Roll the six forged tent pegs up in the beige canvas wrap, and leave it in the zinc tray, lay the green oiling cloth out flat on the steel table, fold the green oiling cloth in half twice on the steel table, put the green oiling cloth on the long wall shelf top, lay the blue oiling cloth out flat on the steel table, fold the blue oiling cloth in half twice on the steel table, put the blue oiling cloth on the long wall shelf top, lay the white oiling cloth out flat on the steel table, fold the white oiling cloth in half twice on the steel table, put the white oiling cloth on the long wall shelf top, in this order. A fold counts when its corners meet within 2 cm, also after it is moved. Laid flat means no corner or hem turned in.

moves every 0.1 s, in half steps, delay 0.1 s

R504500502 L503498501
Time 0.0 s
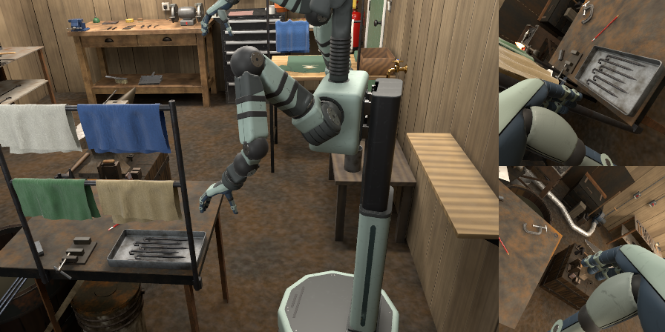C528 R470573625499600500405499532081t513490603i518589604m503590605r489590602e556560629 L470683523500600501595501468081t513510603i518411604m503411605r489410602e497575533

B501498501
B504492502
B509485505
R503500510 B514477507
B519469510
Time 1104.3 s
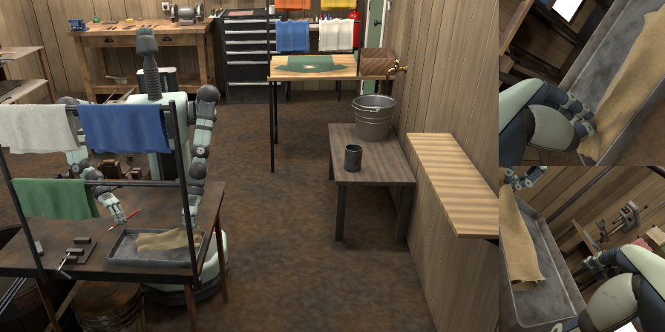C528 R372727574529588463554453430081t513490603i517588605m503590605r489590603e322638634 L436733570500600500525500597000t513461602i518452605m503453604r489457602e455635644

hold
hold
hold
hold
hold
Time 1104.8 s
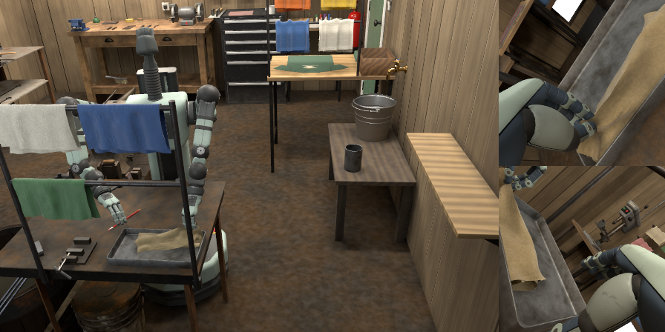C528 R372727574529588463554453430081t513490603i517588605m503590605r489590603e322638634 L436733570500600500525500597000t513461602i518452605m503453604r489457602e455635644

hold
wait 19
R505500497501502502500
R508500491504506502500
R516500479506512503500
R524500470507516505500
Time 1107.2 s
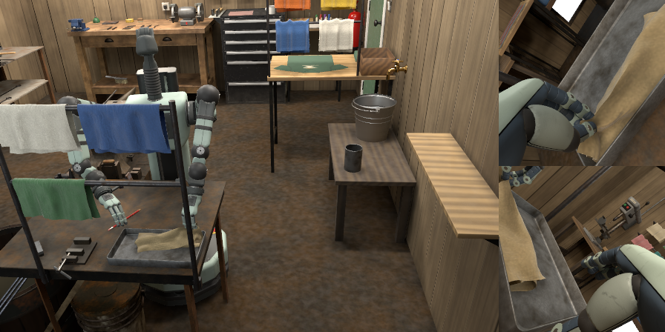C528 R373728571526590464551456426081t513490603i517588605m503590605r489590603e326637634 L436733570500600500525500597000t513461602i518452605m503453604r489457602e455635644

R532502463511522507500
R538502462512526509500
R543502466511524507500
R544502473510522506500
R545502479509522504500
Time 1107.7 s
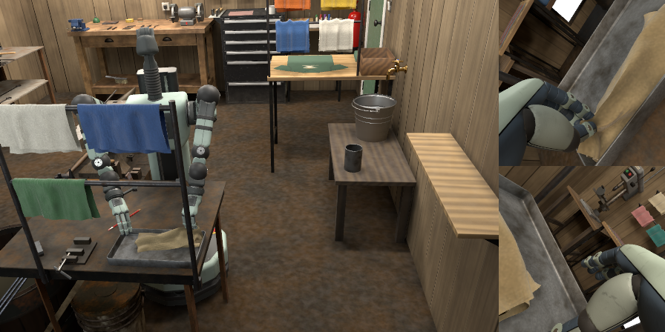C528 R383729562514594470537467413081t513490603i517588605m503590605r489590603e341636633 L436733570500600500525500597000t513461602i518452605m503453604r489457602e455635644

R547504482507520505500
R550506483506518503500
R551504485506518503500
R549504489506516503500
R543504491505514502500
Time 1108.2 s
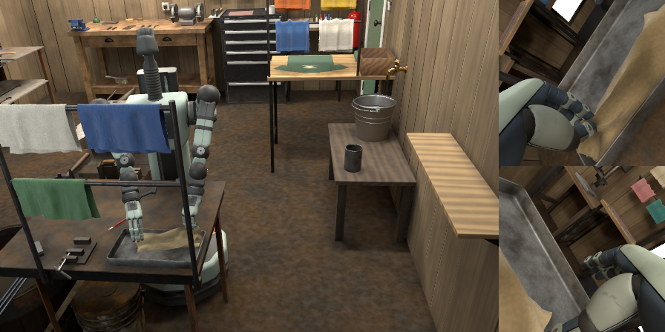C528 R397730557506597475523474406081t513490603i517588605m503590605r489590603e356642633 L436733570500600500525500597000t513461602i518452605m503453604r489457602e455635644

R530502497503510501500
R518500499503506501500 L499498503
hold
R501500502
hold
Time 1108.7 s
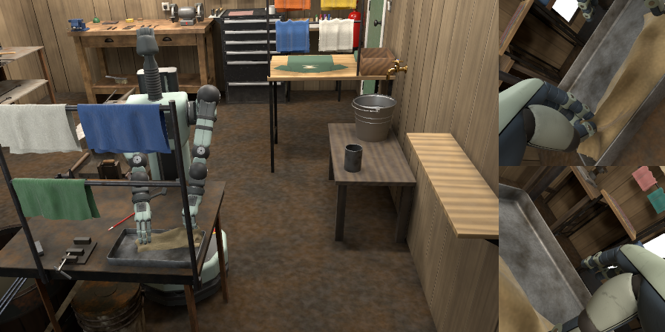C528 R401731556505597477518476404081t513490603i517588605m503590605r489590603e360645633 L436733571500600500525500597000t513461602i518452605m503453604r489457602e455635644

R499498503
hold
Rt502501501i501503499
Rt523516503i501508497m500505499r500501499
Rt545541494i503521488m500513497r499508497
Rt546564477i504526482m500527490r498518491
Rt520574463i504523482m500527487r497522487
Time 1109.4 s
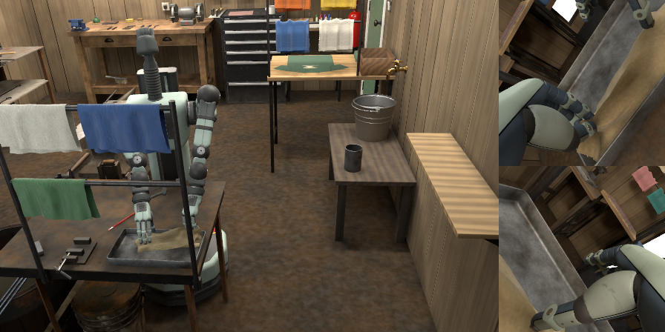C528 R402731556505597477518476405074t548515603i519601598m503600603r489596601e360645633 L436733571500600500525500597000t513461602i518452605m503453604r489457602e455635644

Rt491560465m500519488r497520485
Rm500510492
Rt487513493i500501498m500505495r499506494
Rt495504498i499489508m501497502r500501500
Rt500499501i498469512m501477511r501487509
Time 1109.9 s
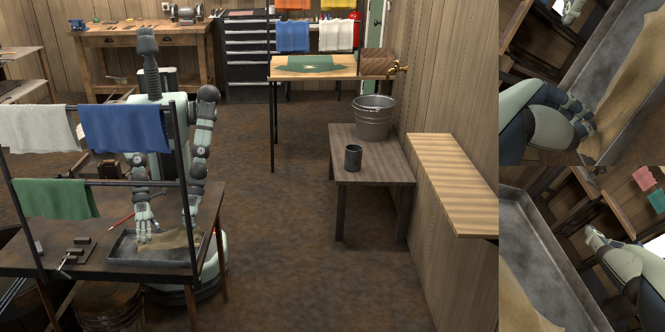C528 R402731556505597477518476405025t550585564i522618585m503626589r485619584e360644633 L436733571500600500525500597000t513461602i518452605m503453604r489457602e455635644

Rt502497502i498456505m501458510r502466512
Rt504495503i498464495m500455500r503456505
Rt504497501i499482494m500471495r502463494
Ri500494496r501480493
Rt501499501i500497498m500496497
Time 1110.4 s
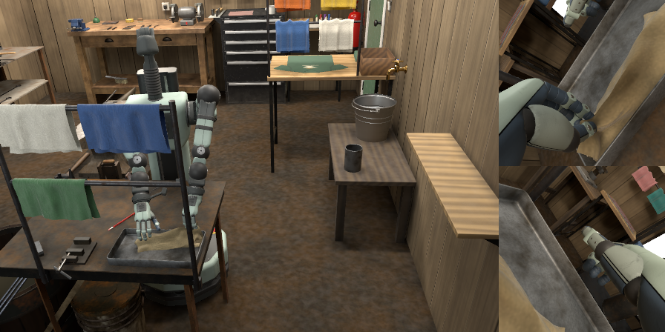C528 R402731556505597477518476405000t553581566i519570590m504574595r489570591e360644633 L436733571500600500525500597000t513461602i518452605m503453604r489457602e455635644

Rm500498498
R498500501
R498504501
R499510503
R499520503
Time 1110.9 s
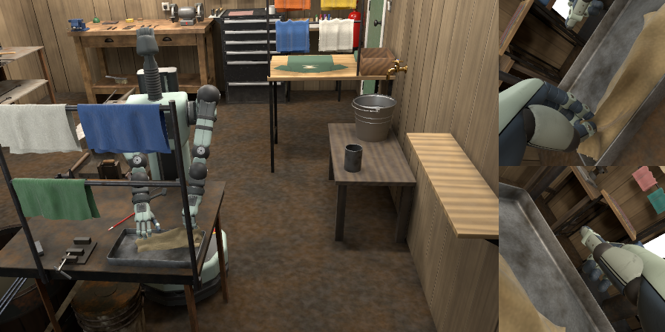C528 R402732556505597477518476405000t554580567i519567588m504571593r489566589e360645633 L436733571500600500525500597000t513461602i518452605m503453604r489457602e455635644

R501528502
R501532502
R500534504e499532487
R500532504e491534484
R498530504e488534484
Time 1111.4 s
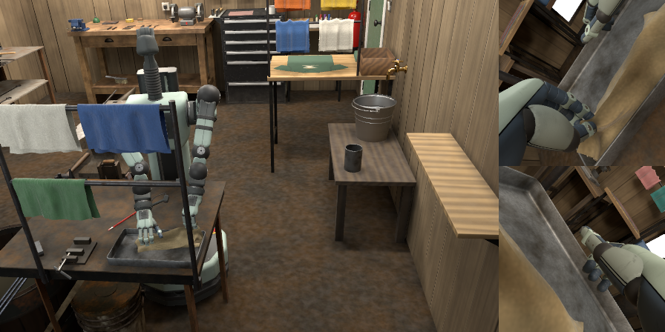C528 R402740557505597477518476405000t554580567i519567588m504571593r489566589e361650631 L436733571500600500525500597000t513461602i518452605m503453604r489457602e455635644

R498530504e496532489
R498528505e501528493
R501526506
R499522507
R499516507
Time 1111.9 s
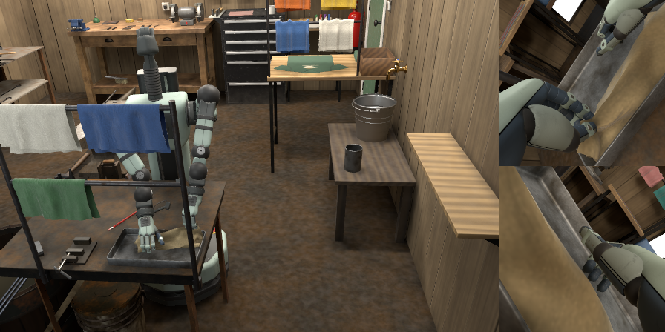C528 R402748557505597477518476405000t554580567i519567588m504571593r489566589e360657629 L436733571500600500525500597000t513461602i518452605m503453604r489457602e455635644

R500510509
R500504512
R499500514
R500498516
R501498518
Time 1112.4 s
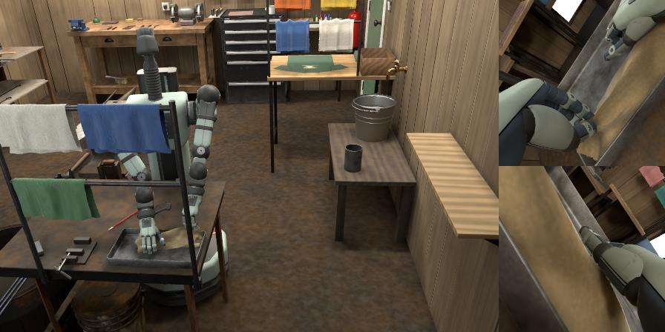C528 R402750560505597477518476405000t554580567i519567588m504571593r489566589e361658629 L436733571500600500525500597000t513461602i518452605m503453604r489457602e455635644

R500500521
R500498521
R500498521
R501500518
R500500512
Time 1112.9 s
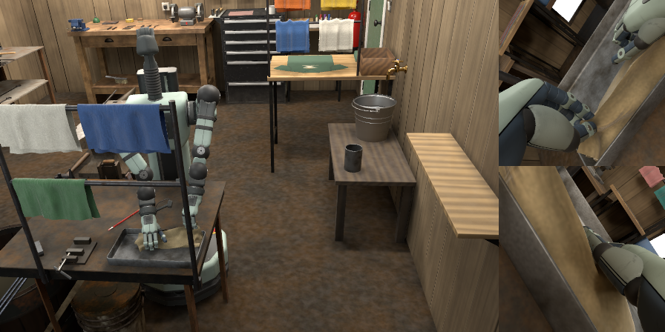C528 R403750565505597477518476405000t554580567i519567588m504571593r489566589e361656629 L436733571500600500525500597000t513461602i518452605m503453604r489457602e455635644

R499498507
hold
hold
hold
hold
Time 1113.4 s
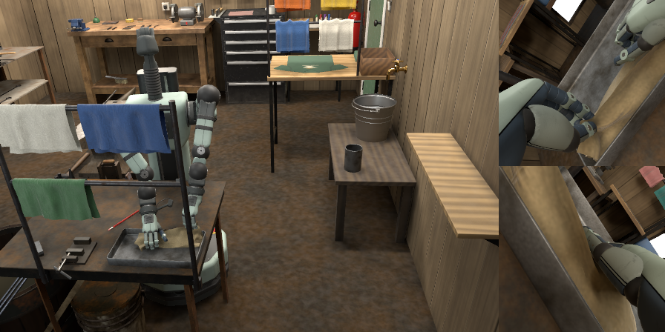C528 R403750566505597477518476405000t554580567i519567588m504571593r489566589e361656629 L436733571500600500525500597000t513461602i518452605m503453604r489457602e455635644

hold
hold
hold
Ri500500501
hold
hold
R499500503
hold
Ri500500499
hold
hold
hold
hold
Ri500499500m500499501
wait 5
L498500501
L498504501
R498500505 L498508501
Re493506495 L500512500
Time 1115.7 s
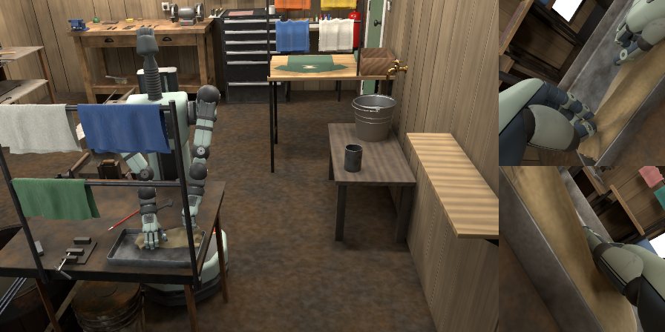C528 R403750566505597477518476405000t554580567i519568588m504571593r489566589e361656629 L436734570500600500525500597000t513461602i518452605m503453604r489457602e455636643

Re486510492 L499516498
R500500504i500499500 L497516499
Rm500499500 L497512499
L500508500
Lt502490496i499510497m500503499r500499500
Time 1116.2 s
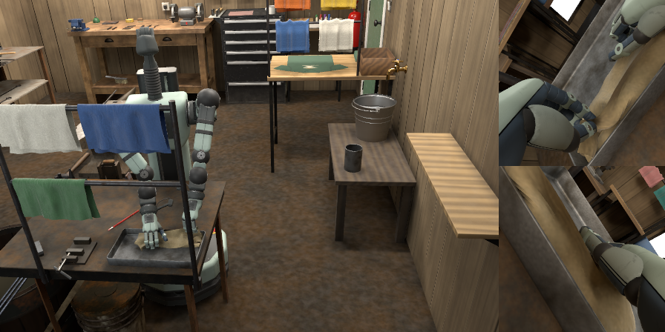C528 R403750566505597477518476405000t554580567i519568588m504571593r489566589e360656629 L436737570500600500525500597000t513461602i518452605m503453604r489457602e455638641

Ri500498500 Lt500501500i500504499m500500501r500496500
Lt500508502i500499500m500498501r500494500
Lt500509502
Lt500511502i500496500m500496500r500495500
Lt500506501i500497500
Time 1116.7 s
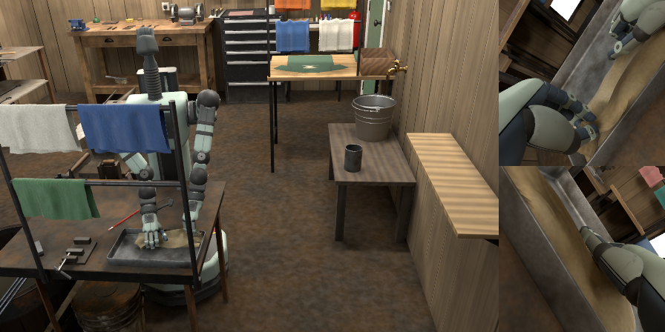C528 R403750566505597477518476405000t554580567i519568588m504571593r489566589e360656629 L436738570500600500525500597003t513467604i518452605m503452605r489452602e455639641

Lm500498500
Lt500501500i500499500m500499500r500498500
Lt500502500i500498500m500498500r500498500
Ri500498500
Lt500503500i500497500m500497500r500497500
Li500498500m500498500r500498500
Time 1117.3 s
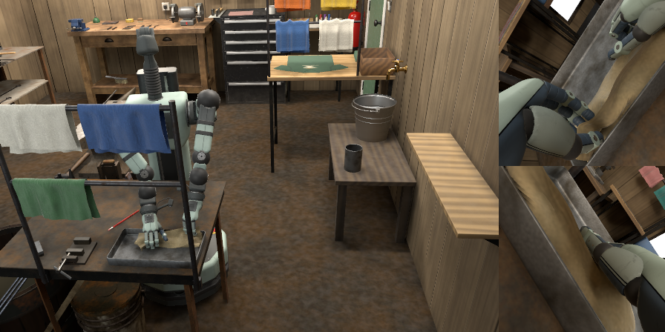C528 R403750566505597477518476405000t554580567i519568588m504571593r489566589e360656629 L436738570500600500525500597015t512474604i518447605m503447605r489446602e455639641

Rm501499500 L498492501498502501500t500503500
R498500504i501498499 L500486500494502501500i500499500m500499500r500499500
L502478499494502501500
L502472499494504501500
Ri500498500 L502468496494504501500
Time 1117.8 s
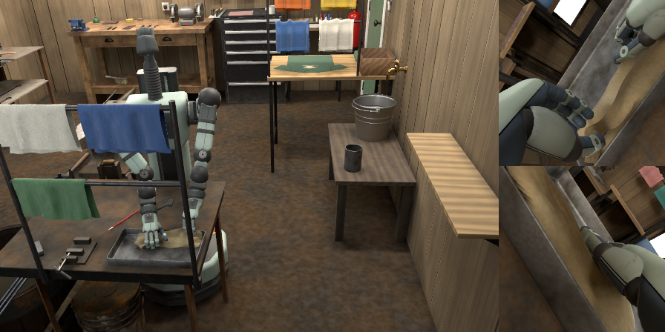C528 R403750566505597477518476405000t554580567i520567588m505570593r489566589e359656629 L436734569498600496527504596020t512477604i518445605m503445605r489444602e456636643

Rm499500500 L503472498
Ri499498500 L502480499498500501500
L500488500498500501500
L498494501
Rm500500501
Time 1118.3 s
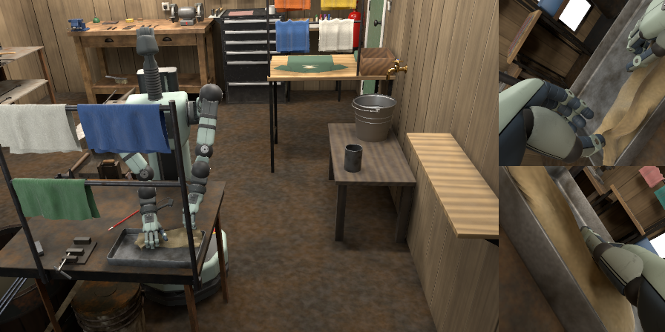C528 R403750566505597477518476405000t554580567i519568588m504570593r489566589e359656629 L437730568498600494527506596020t512477604i518445605m503445605r489444602e457634645

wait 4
L497498502
Rm500501501
hold
L498498501
hold
hold
R499500498
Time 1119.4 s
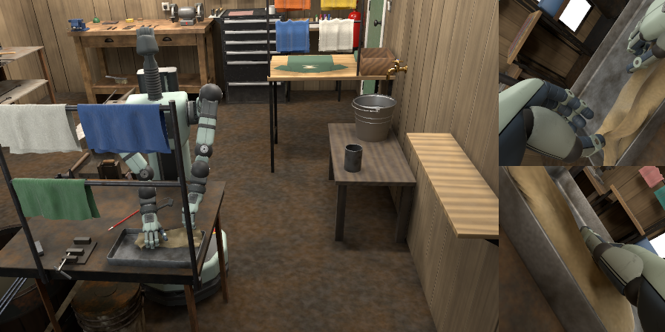C528 R403750566505597477518476405000t554580567i519567588m504570593r489566589e359656629 L436729568498600494527506596020t512477604i518445605m503445605r489444602e457634645

R497500495i500498499 L497500499497502499500
R496498489i500499499 L497500495496502500500
R495496482m500501500 L495498491494502501500
R495494480i500501500m500501500 L494498490494500501500
R494492478i500501501 L490498487492500502500
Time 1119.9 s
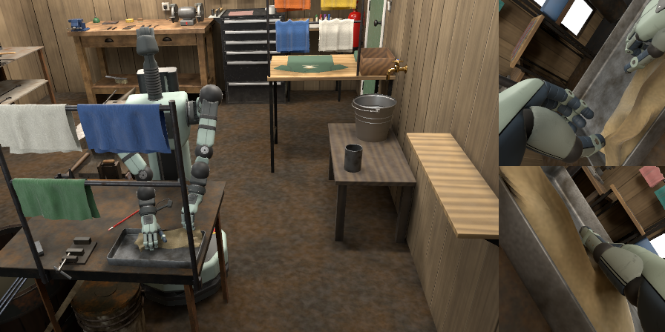C528 R403750563505597477518476405000t554580567i519566587m504571594r489566589e359657628 L436730566497599490529510595020t512477604i518445605m503445605r489444602e457635644

R491490480i500501501 L489498485492502502500
R487488482m500499500 L487498482492502502500
R480486486 L484500479490502503500
R470482487e474492494 L483500478489502504500
R466482492e467490494 L483500478489502504500
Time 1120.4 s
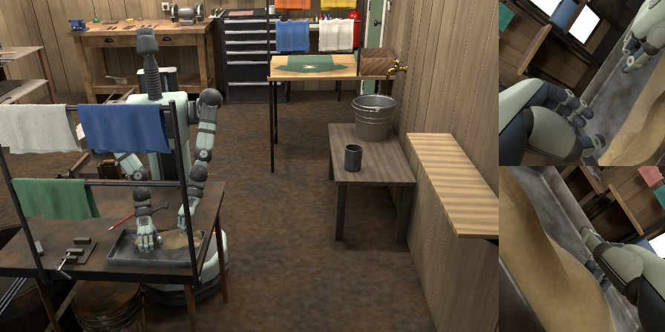C528 R398747558505597477518476405000t554580567i519567588m504571594r489566589e356656627 L432730560494598482530519594020t512477604i518445605m503445605r489444602e457639642

R466482496e472488495 L484502484490502503500
R470486501 L487502489
R474488503 L490504494497500499500
R477490504 L493506495
R481492504 L495506498
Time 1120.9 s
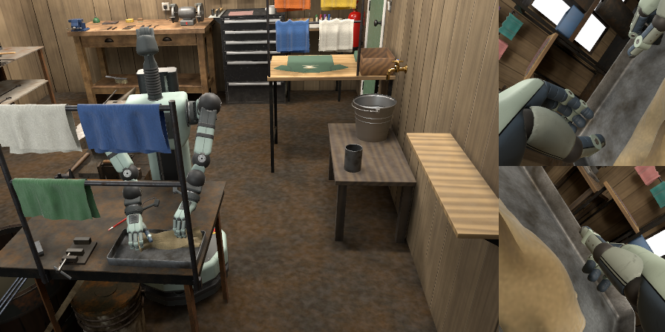C528 R391743558505597477518476405000t554580567i519567588m504571594r489566589e349652627 L429731557493597478530524592020t512477604i518445605m503445605r489444602e455642640

R488494502 L496504500
R492496502
L499500503
hold
hold
hold
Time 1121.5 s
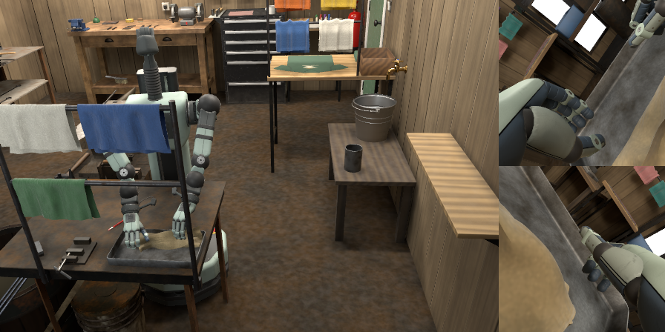C528 R389743558505597477518476405000t554580567i519567588m504571594r489566589e348651627 L429732556493597478530524592020t512477604i518445605m503445605r489444602e455643639

Lt504498500i500496501m500499500
Lt523489498i501482501m500489503r500495501
Lt539473488i502460495m500462502r499485503
Lt538459474i504445479m500447494r497460498
Lt517452464m501443479r497449487
Lt494459467i502477483r497455479
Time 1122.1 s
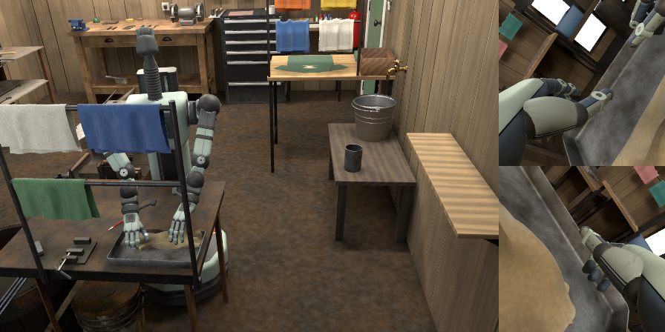C528 R389743558505597477518476405000t554580567i519567588m504571594r489566589e348651627 L429732556493597478530523592036t557445588i521395595m503399605r487415604e455643639

Lt488476481i501491492m501483486
Lt493491493i500499498m500496496
Li499514509m500508505r500501500
Lt503502502i498534511m500528513r502517510
Lt504504503i498542504m500546508r503537511
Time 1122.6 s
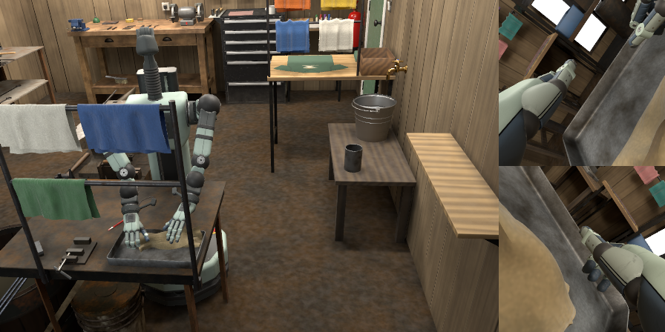C528 R389743558505597477518476405000t554580567i519567588m504571594r489566589e348651627 L429732556493597478530524592017t549414563i521391590m504379593r485383587e455643639

Lt503504504i498533495m500542499r503544502
Lt503503502i499516495r502534494
Li500506496
Lt502502500m500505497
Lm500503498
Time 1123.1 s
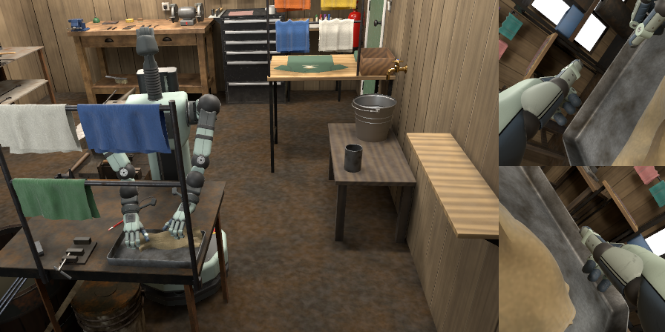C528 R389743558505597477518476405000t554580567i519567588m504571594r489566589e348651627 L429732556493597478530524592000t553419567i519432589m504427595r489434590e455643639

L498500501
R498500501 L497504502
R498502504 L494514501
R498504504 L493522499
R499506503 L491530500
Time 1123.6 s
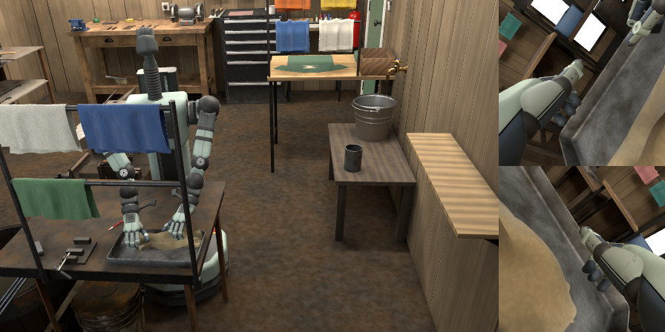C528 R389743558505597477518476405000t554580567i519567588m504571594r489566589e348651627 L428735556493597478530523592000t554420566i520432588m504429594r489434589e454645638

R499510503 L490534503
R500510504 L492534502
R500512504 L492534502e502536487
R500514504 L493534504
R500516504 L497534506
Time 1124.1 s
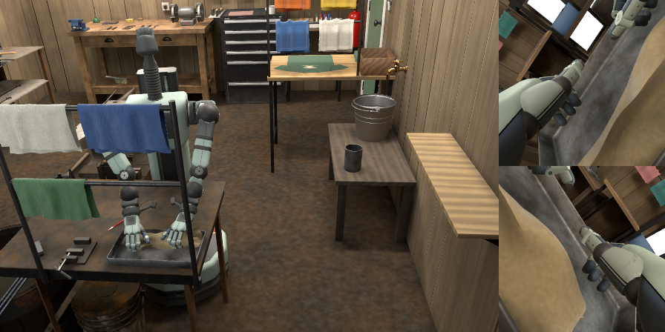C528 R389747558505597477518476405000t554580567i519567588m504571594r489566589e349654627 L426745556493597478530523592000t554420567i520432588m504429594r489434589e454652635

R500514504 L497528506
R498512505 L498522508
R499508510 L499512510
R501502513 L501504513
R501498518 L501500518
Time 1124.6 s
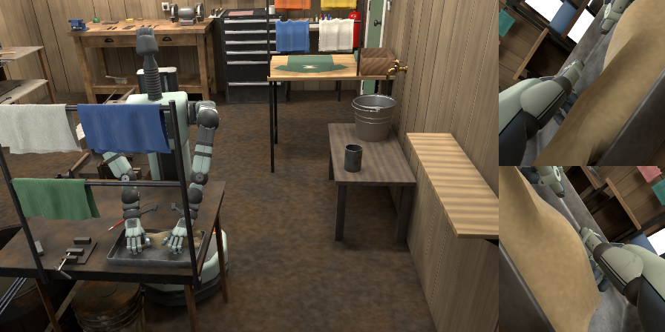C528 R389750560505597477518476405000t554580567i519567588m504571594r489566589e349655626 L426750558492597478530524592000t554420567i520432588m504429594r489434589e454655634

R501498522 L501498522
R502500524 L502498524
R502500524 L502498524
R502498524 L502498524
R500498521 L502498520
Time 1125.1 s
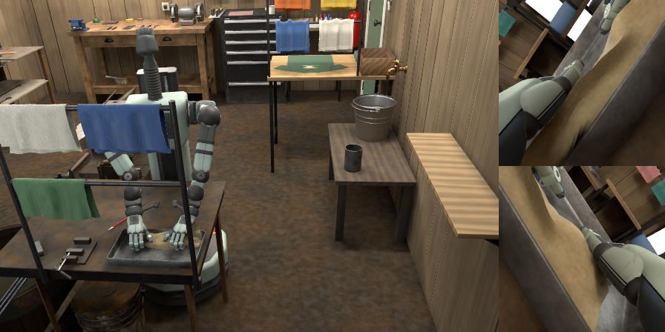C528 R390750566505597477518476405000t554580567i519567588m504571593r489566589e349653627 L426750564493597478530524592000t554420567i520432588m504429594r489434589e455652636

R499500514 L501498513
R500500509
L498498505
R500498504 Li500501500
R498496501 L500496500
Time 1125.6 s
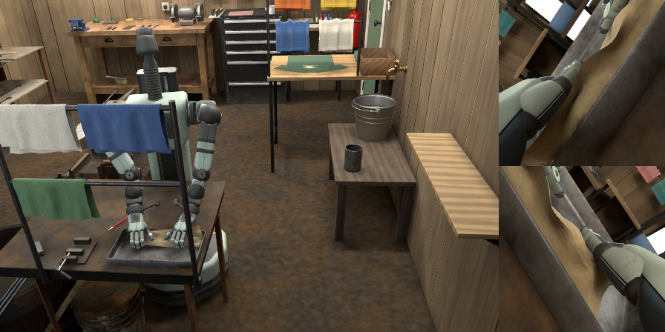C528 R390750567505597477518476405000t554580567i519568588m504570594r489566589e350652627 L426750566493597478530524592000t554420567i520432588m504429594r489434589e456651636

R499496494 L501494493
R497494483i501499499 L498494485
R495494475i500499499 L498494476
R492492474 L498494471
R492492474 L499492473
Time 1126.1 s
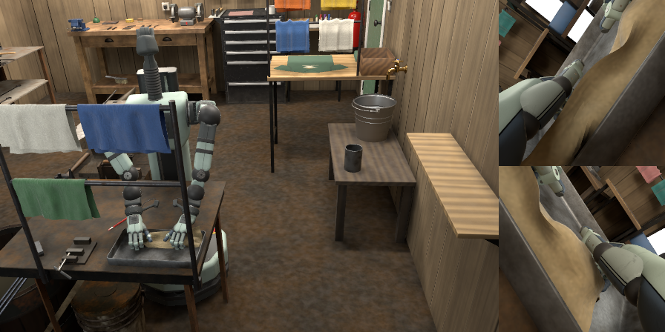C528 R389749563505597477518476405000t554580567i519567588m504570594r489566589e349653627 L426749561492597478530523592000t554420567i520433588m504429594r489434589e455653635

R493488479i500500501 L502488478
R491484484 L505482484
R489474488 L506476485
R485468490 L507468487
R480462493 L509460488
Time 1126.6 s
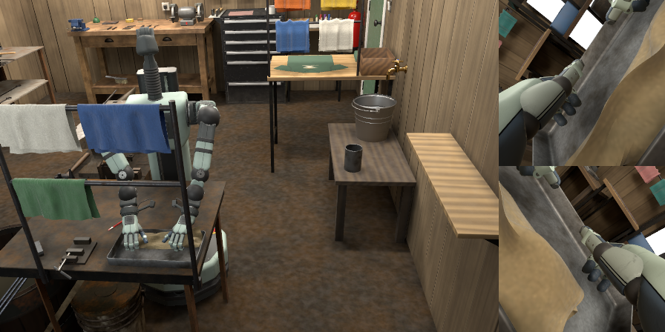C528 R387745558505597477518476405000t554580567i519567588m504570594r489566589e348652627 L427745556492597478530523592000t554420567i520433588m504429594r489434589e454653635

R475456493 L512454489
R474452494 L513452490
R477454497 L512452493
R481462499 L509462495
R488474502 L504474500
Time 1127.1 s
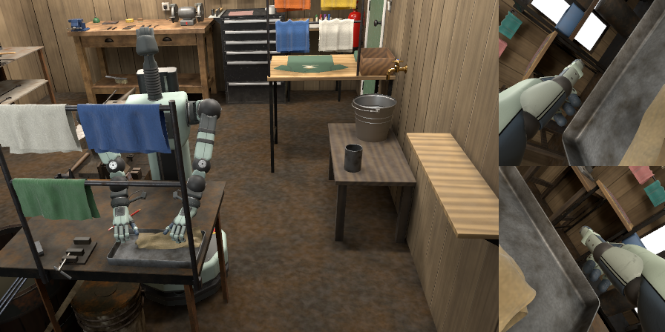C528 R381733556505597477518476405000t554580567i519567588m504570594r489566589e342644629 L430733553493597478530524592000t554420567i520433588m504429594r489434589e456647638

R492486502 L503486501
R497494502
L500498500
hold
L499498503
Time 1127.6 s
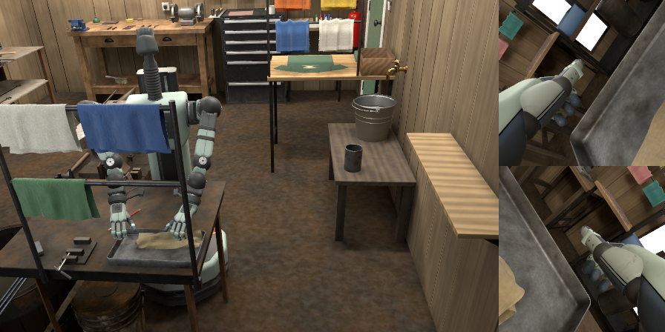C528 R380731556505597477518476405000t554580567i519567588m504570594r489566589e340641631 L431731552493597478530523592000t554420567i520433588m504429594r489434589e456645639

R499498503 L498496505
R496496505497496499500 L501492506498500501500
R492492507495492498500 L504488511
R487486510492486498500 L505482518498498501500
R483484514491480496500 L506474522
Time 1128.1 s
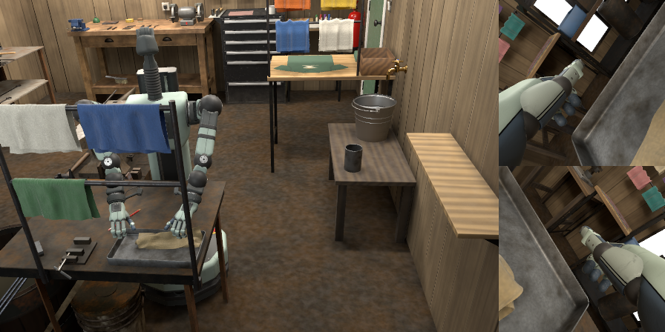C528 R379730557506596474522474406000t554580567i519567588m504570594r489566589e339640631 L431729554492597477530524592000t554420567i520433588m504429594r489434589e457643639

R479486519488476495500 L508470526496496500500
R479488519487474493500 L507470528496496500500
R479494519487474493500 L508472530497496502500
R480498518487472493500 L506472531495498503500
R481500520490472494500 L503474530492498502500
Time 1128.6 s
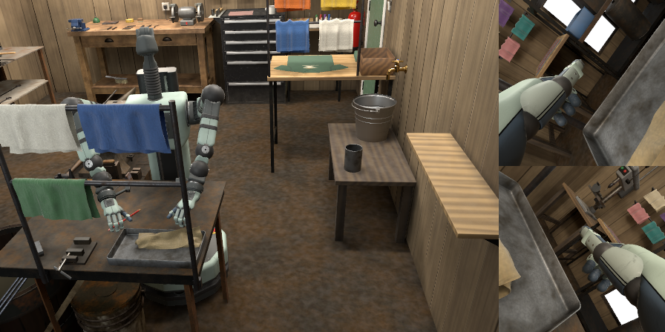C528 R374727561518592466543461418000t554580567i519567588m504570594r489566589e325639633 L434721561491596473526528592000t554420567i520433588m504429594r489434589e460633646

R481502522492470493500 L503476530491496500500
R481504522491470492500 L504476532492496502500
R482506522491472492500 L502478531492498502500
R488506519492476493500 L501482527494498501500
R490508515493482495500 L502488520496498500500
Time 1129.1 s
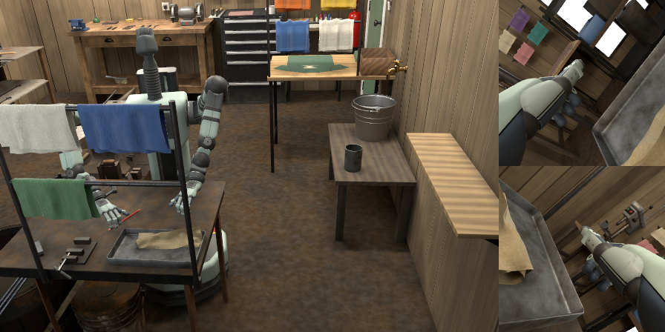C528 R369729567532588465559452435000t554580567i519567588m504570594r489566589e314645632 L434715569491593466523536590000t554420567i520433588m504429594r489434589e463627652

R494506510495488496500 L502492512
R497502506 L502496508498500501500
R499500503500498500500
R501498502500498500500
R501498502 L499498503
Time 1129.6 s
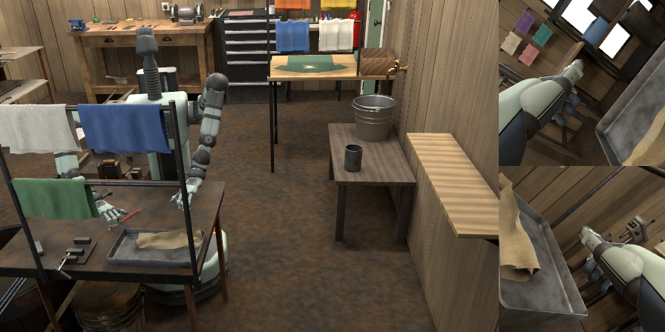C528 R369730568536587465562450439000t554580567i519567588m504570594r489566589e312647632 L435715570490593464523537590000t554420567i520433588m504429594r489434589e464626653

hold
Lt502502502i500499502
Lt509517512i499495510m500498503r500499501
Lt505543528i499487516m500495506r500493507
Lt482566535i498485513m500486510r500485511
Lt453572525i499489506m500485508r501483510
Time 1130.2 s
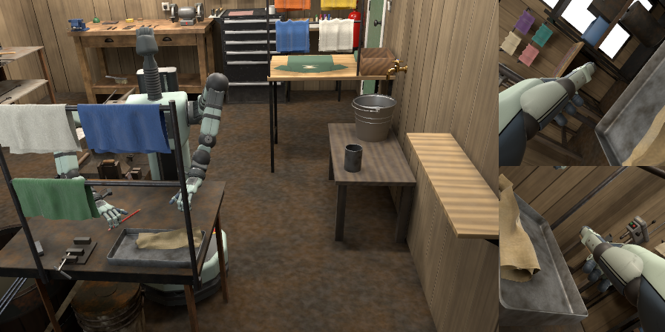C528 R369730568536587465562450439000t554580567i519567588m504570594r489566589e312647632 L435714570490593464523537590012t563447586i519421602m504425599r489429594e464626653

Lt455551510m500491504r501486505
Lt472527499i500496499m500495501
Lt489511497r500496501
Lt495504498r500497500
hold
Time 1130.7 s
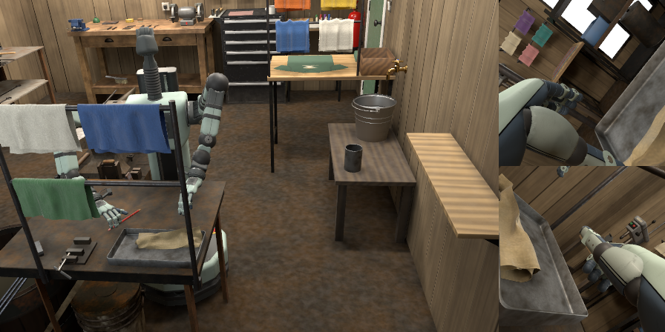C528 R369730568536587465562450439000t554580567i519567588m504570594r489566589e312647632 L435714570490593464523537590081t515509604i518412604m504411605r490411602e464626653

Rt504495503i500502503m500501500 Lt499501500
Rt511475517i499508512m500504504r500502503
Rt501448531i499516516m500511509r500509509
Rt472429533i499515511m499515510r501514511
Rt452437521i499511503m499514507r501517509
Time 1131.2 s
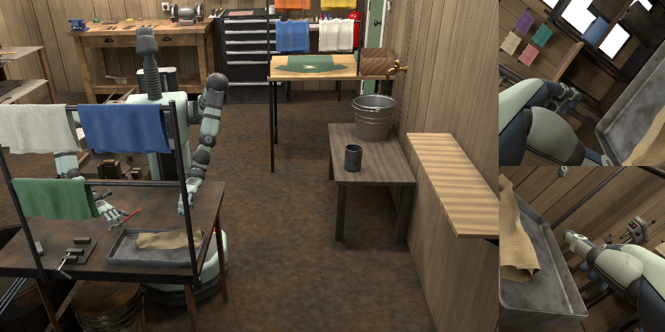C528 R369730568536587465562450439008t563557584i519578601m504576599r489570594e312647632 L435715570490593464523537590081t513511603i518411604m504411605r490410602e464626653

Rt462457506i499505500r501514504
Rt480478498
Rt492490497
Rt494497499m500499500 Lt500499500r500501500
R501496502501502497500 L498498501499500503500
